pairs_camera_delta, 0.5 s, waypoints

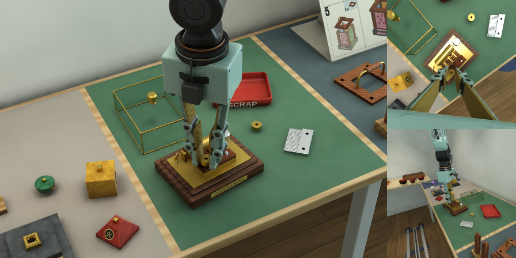R 24 48 1129, 4 75 66, 93 21 -30, 22. Camera 862, -4 -75 -66

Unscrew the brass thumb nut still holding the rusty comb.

position x=+0 y=+0 z=+0 rotation rx=-1.8 ry=-35.7 rz=-31.0 grip=-22
